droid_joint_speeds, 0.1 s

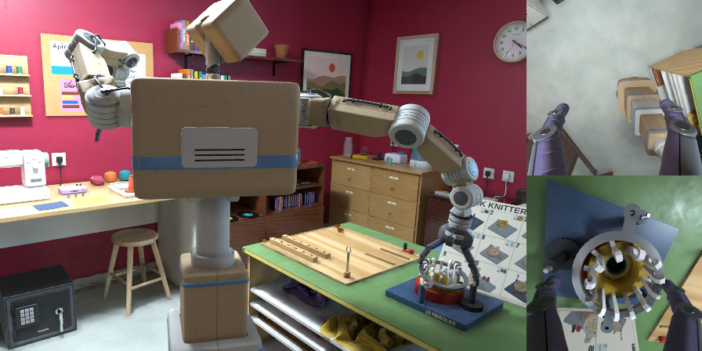R joints 92 135 -142 59 -41 31 -12, -171 -664 881, 16 4 -99, 79 60 15, 126, tips 0 -83 141, 0 76 144. L joints 128 20 -125 72 -84 40 -137, 453 279 1205, 0 0 -100, 0 -100 0, 126, tips 0 75 146, 0 -74 147. Torso joints 618. Base. Camera -1194 162 1380, 95 -25 -19, -25 -97 2

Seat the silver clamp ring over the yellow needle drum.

[-0.01, 0.17, 0.03, 0.15, 0.13, -0.05, -0.15, 0.00, 0.000, 0.000, 0.000, 0.000, 0.024, 0.000, -0.01, -0.01, -0.01, -0.02, 0.00, 0.01, -0.01, 0.00, 0.000, 0.000, 0.000, 0.000, 0.000, 0.000, 0.000, 0.000, 0.000, 0.00]
